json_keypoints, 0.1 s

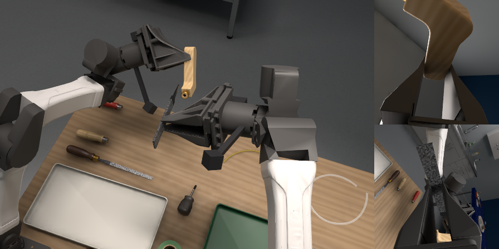R 309 -41 416, 1 96 -29, 34 27 90, 15. L 535 1 330, 35 -85 39, 67 -6 -74, 30. Camera 22 -158 935, 49 15 -86, 33 -94 3
{"right": {"points": [307.6, -155.4, 451.4, 303.2, -45.4, 400.7, 315.0, -35.9, 432.2]}, "left": {"points": [492.4, 102.8, 283.1, 551.6, -0.7, 311.6, 518.0, 2.3, 348.5]}}

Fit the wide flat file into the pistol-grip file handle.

{"right": {"points": [307.8, -155.4, 451.8, 305.0, -43.9, 405.9, 313.5, -37.2, 428.3]}, "left": {"points": [492.3, 102.8, 283.2, 548.0, -0.4, 315.6, 521.0, 2.0, 345.0]}}
